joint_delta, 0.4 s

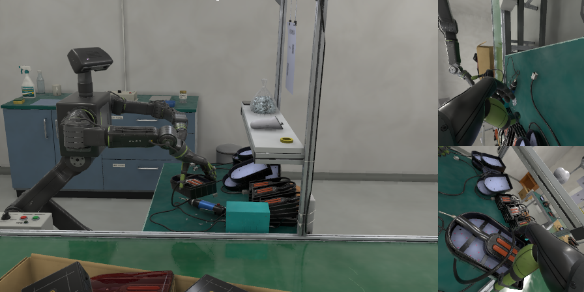R joints 120 73 -122 84 116 -50 -36, 532 -436 178, 11 -4 -99, 82 57 7, 96, tips 16 -17 121, 21 109 123, 3 107 125, -13 108 121, -28 97 106. L joints 75 36 -80 107 87 -40 -70, 482 -28 129, 62 -33 -71, 50 87 3, 30, tips 16 -24 125, 21 -70 126, 4 -70 125, -13 -70 122, -28 -72 109. Torso joints 321. Camera 583 -1915 772, 2 96 -29, 100 -1 2

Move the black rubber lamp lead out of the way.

R508595532473423460540499t501554504i499468506m501481501r500493502l500501500 L500500500500500500499501t500500500i500500500m500499500r500500500l500500500
